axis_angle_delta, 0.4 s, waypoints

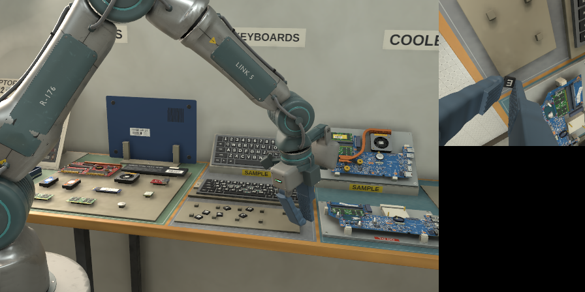R 534 -335 44, 27 -8 -96, 93 -24 28, 14. Base. Camera -217 -658 427, 77 58 -27, 60 -80 2

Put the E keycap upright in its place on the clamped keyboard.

position: 2.9 4.3 4.2; rotation: -0.55 -0.17 0.82 29.6; gripper: 1.2
